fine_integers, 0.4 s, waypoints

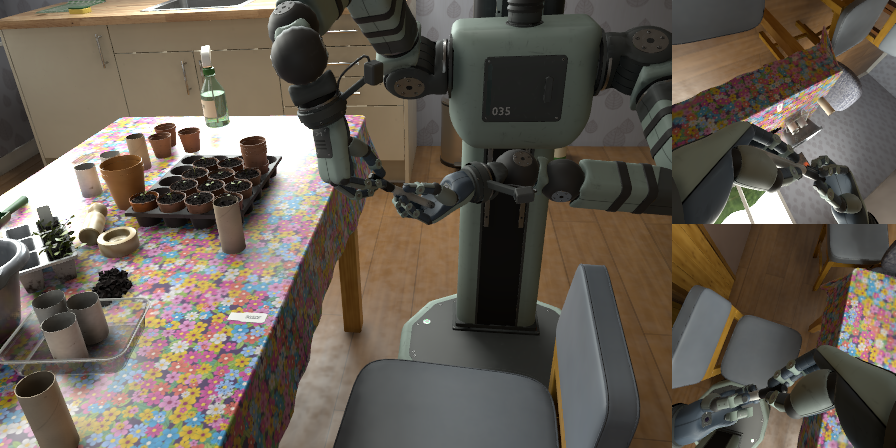R 507 -229 209, -54 56 -62, 61 -24 -75, 4, tips 13 29 104, 21 43 106, 6 48 106, -8 34 49. L 475 -191 171, 53 -65 54, -11 58 81, 3, tips 12 -30 105, 20 -45 105, 5 -47 105, -9 -35 50. Camera 1240 -122 548, -85 -20 -48, -19 98 -7
50692,-22885,20895,-19551,-11296,2652,369,1267,2938,10438,2053,4327,10555,574,4808,10555,-825,3401,4939,47467,-19125,17091,8926,4718,3640,327,1228,-3015,10491,2030,-4468,10529,545,-4737,10540,-867,-3466,4998

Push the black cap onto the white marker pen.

50579,-22295,21695,-20419,-12107,2805,0,1370,3940,10109,1874,3863,10371,494,4240,10280,-827,3546,4735,47466,-19096,17049,8989,4648,3619,0,1171,-3854,10208,1898,-4202,10541,495,-4184,10284,-868,-3556,4982
